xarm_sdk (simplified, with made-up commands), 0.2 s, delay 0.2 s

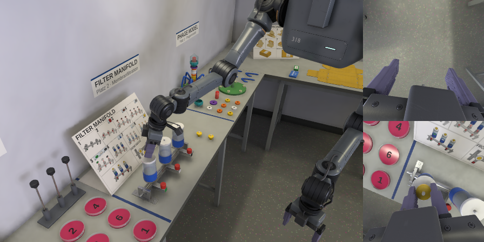R 691 -265 214, 25 -17 -95, -55 -83 0, 28. L 438 275 61, 0 0 -100, 0 -100 0, 94. Base. Camera 1116 437 904, -54 -63 -56, -76 65 0
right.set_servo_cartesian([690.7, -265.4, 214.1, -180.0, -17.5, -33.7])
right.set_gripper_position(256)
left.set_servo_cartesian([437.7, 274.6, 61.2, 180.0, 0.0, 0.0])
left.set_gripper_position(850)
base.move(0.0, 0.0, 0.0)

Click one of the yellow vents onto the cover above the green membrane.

right.set_servo_cartesian([690.7, -265.4, 209.1, -179.9, -17.5, -33.7])
right.set_gripper_position(162)
left.set_servo_cartesian([437.6, 274.7, 61.2, 180.0, 0.0, 0.0])
base.move(0.1, 0.0, 0.0)
